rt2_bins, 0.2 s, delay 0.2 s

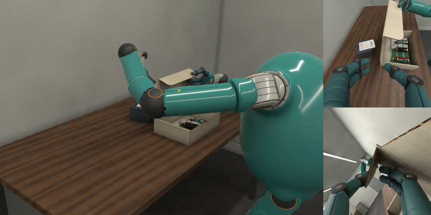R 506 -162 244, 35 91 24, 60 -2 -80, 17, tips 0 -22 143, 12 12 144, -12 12 144. L 556 146 271, 18 -68 -71, -98 -11 -14, 31, tips 0 25 146, 12 -23 146, -12 -23 146. Base. Camera -263 1205 704, 52 -76 -38, -82 -58 3

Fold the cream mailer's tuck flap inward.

0 120 104 124 123 124 130 190 128 128 128 128 128 128 128 128 128 128 128 128 128 128 128 191 128 128 128 128 128 128 128 128 128 128 128 128
